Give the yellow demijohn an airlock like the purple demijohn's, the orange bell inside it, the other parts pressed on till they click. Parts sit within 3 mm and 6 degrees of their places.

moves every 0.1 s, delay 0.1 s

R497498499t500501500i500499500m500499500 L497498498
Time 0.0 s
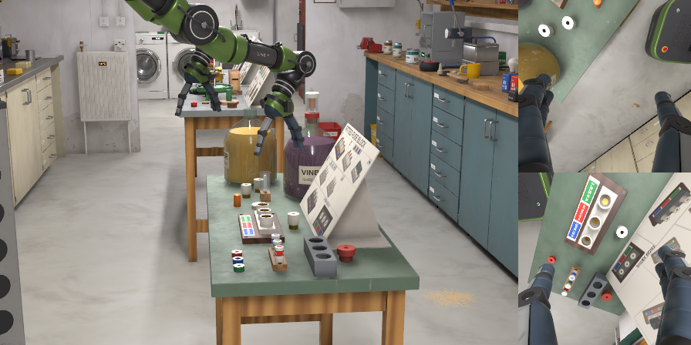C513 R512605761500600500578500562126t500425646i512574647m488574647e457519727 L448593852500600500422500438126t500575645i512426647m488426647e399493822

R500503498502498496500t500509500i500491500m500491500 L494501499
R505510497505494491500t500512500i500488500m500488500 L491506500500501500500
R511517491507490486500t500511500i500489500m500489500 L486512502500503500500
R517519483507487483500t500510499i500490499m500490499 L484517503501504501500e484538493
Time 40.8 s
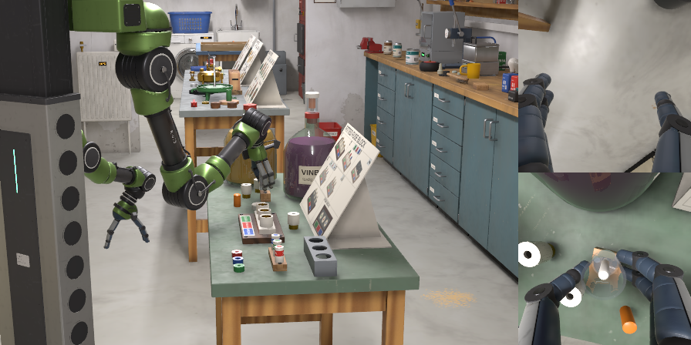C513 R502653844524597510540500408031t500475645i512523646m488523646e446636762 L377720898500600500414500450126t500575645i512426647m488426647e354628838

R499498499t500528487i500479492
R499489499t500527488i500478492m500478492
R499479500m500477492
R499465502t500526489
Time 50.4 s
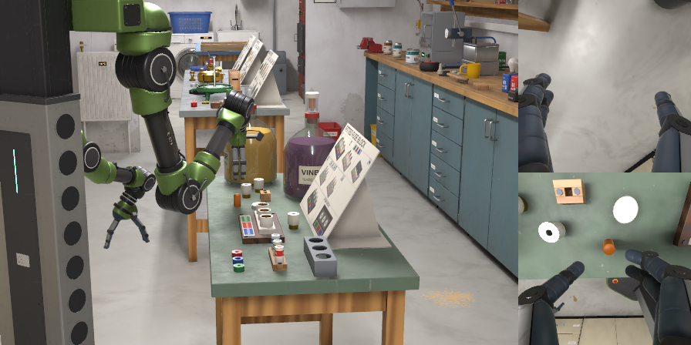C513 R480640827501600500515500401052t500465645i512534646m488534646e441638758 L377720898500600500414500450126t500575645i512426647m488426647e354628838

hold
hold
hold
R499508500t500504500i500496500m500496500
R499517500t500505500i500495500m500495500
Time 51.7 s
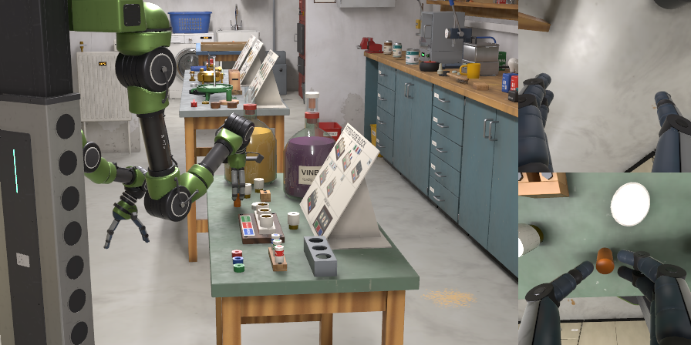C513 R480657826500600499514499401033t500475645i512525646m488525647e435641750 L377720898500600500414500450126t500575645i512426647m488426647e354628838

hold
Rt500504500i500496500m500495500
Rt500506500
Ri500495500m500495500
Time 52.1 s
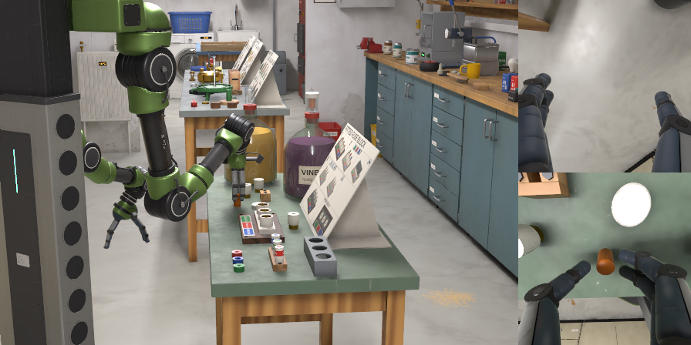C513 R480657827500600499514499401033t500474646i512525646m488524647e435641750 L377720898500600500414500450126t500575645i512426647m488426647e354628838

Rt500505500i500495500m500495500
Rt500506500i500496500m500495500
Rt500506500i500496500m500495500
Rt500506500i500496500m500495500
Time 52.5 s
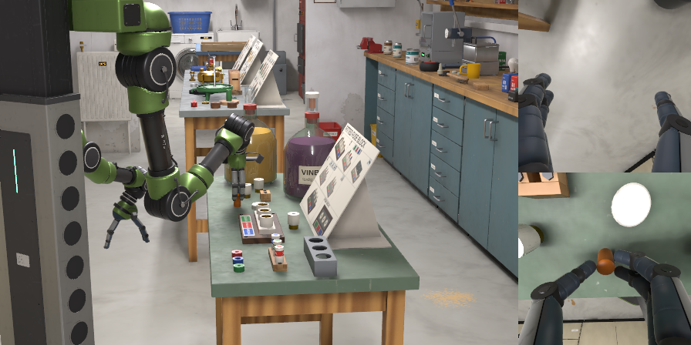C513 R480657827500600500514500401021t500481646i512520646m488519647e435641750 L377720898500600500414500450126t500575645i512426647m488426647e354628838

Rt500506500i500496500m500495500
Rt500501500i500495501m500499500
Rt500503499i500499500m500498499
Rt500506497i500497498m500495498
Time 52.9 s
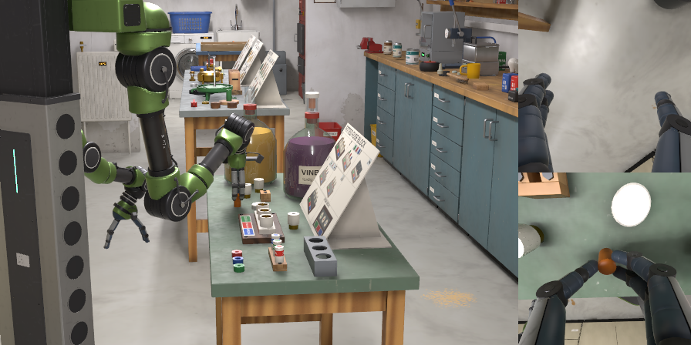C513 R480657827500600499514499401016t500484646i512517647m488517647e435641750 L377720898500600500414500450126t500575645i512426647m488426647e354628838

Rt500507497i500498498
R499498499i500496498m500494498
R500490500
R500481504i500495499
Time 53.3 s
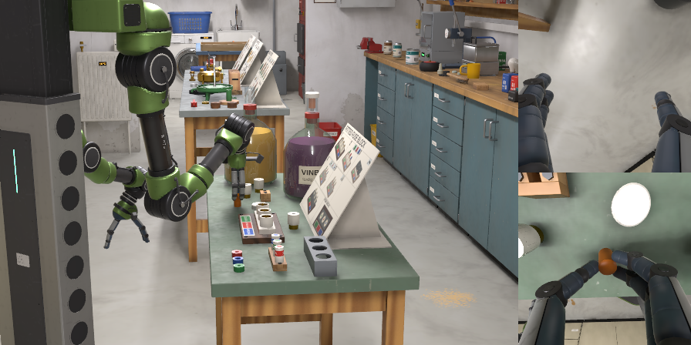C513 R480657827500600499514499401015t500485645i512517646m488516647e435641750 L377720898500600500414500450126t500575645i512426647m488426647e354628838

R502471514
R504464524
R506458535500499500500
R508454541
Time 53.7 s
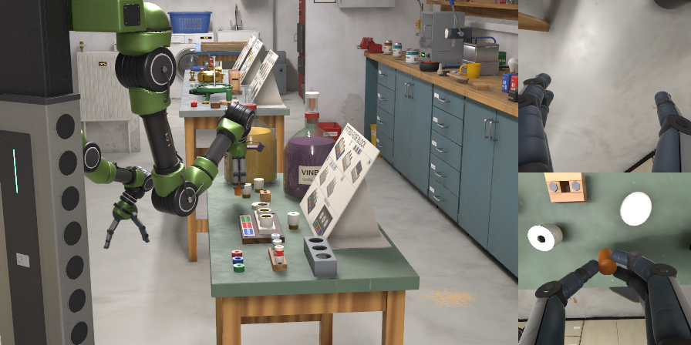C513 R481647832500600500514500401014t500485645i512517647m488516647e439639756 L377720898500600500414500450126t500575645i512426647m488426647e354628838

R508452544500498500500
R509451544
R509451543500498500500
R510450543
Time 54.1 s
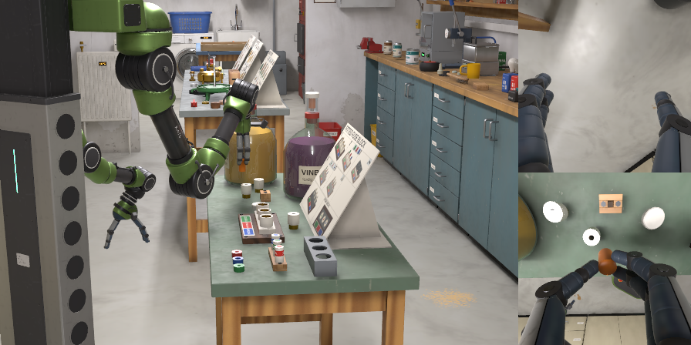C513 R485628850500600499516499401014t500485645i512517647m488516647e452629778 L377720898500600500414500450126t500575645i512426647m488426647e354628838

R510449542500498500500
R511448541500498500500
R511448540500498499500
R511447539500497499500
